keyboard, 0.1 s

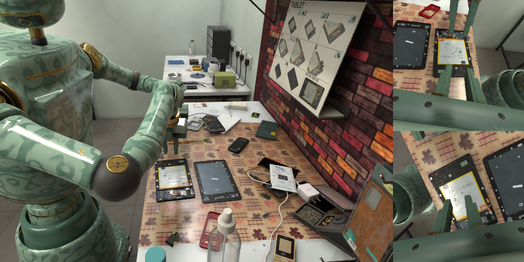R -80 450 683, 0 98 18, 100 1 -5, 24. L -87 452 803, -4 52 -85, -100 1 5, 24. Base. Camera 553, 1 48 88, 100 -1 0

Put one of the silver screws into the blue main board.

R> f1 k2
